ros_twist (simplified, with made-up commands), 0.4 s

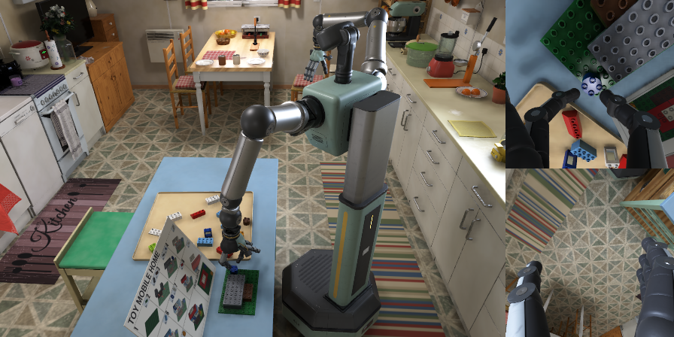R 528 -389 396, 0 0 -100, 0 100 0, 126, tips 0 -75 145, 23 74 147, 0 74 147, -23 74 147. L 10 637 56, 2 0 -100, 1 100 0, 26, tips 0 23 145, 23 -103 129, 0 -21 146, -23 -102 129. Base. Camera -769 1164 1112, 64 -52 -56, -65 -76 -3

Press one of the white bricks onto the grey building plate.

right_twist: {linear: {x: -0.001, y: -0.001, z: 0.000}, angular: {x: 0.00, y: 0.00, z: 0.00}}
right_gripper: {position: 0.126}
right_thumb: {thumb_x: 0.000, thumb_y: 0.000, thumb_z: 0.000}
right_index: {index_x: 0.000, index_y: 0.000, index_z: 0.000}
right_middle: {middle_x: 0.000, middle_y: 0.000, middle_z: 0.000}
right_ring: {ring_x: 0.000, ring_y: 0.000, ring_z: 0.000}
left_twist: {linear: {x: 0.145, y: -0.095, z: 0.087}, angular: {x: 0.00, y: 0.00, z: 0.07}}
left_gripper: {position: 0.047}
left_thumb: {thumb_x: 0.000, thumb_y: 0.029, thumb_z: 0.000}
left_index: {index_x: 0.000, index_y: 0.000, index_z: 0.000}
left_middle: {middle_x: 0.000, middle_y: -0.030, middle_z: 0.000}
left_ring: {ring_x: 0.000, ring_y: 0.000, ring_z: 0.000}
cmd_vel: {linear: {x: 0.000, y: 0.000}, angular: {z: 0.000}}
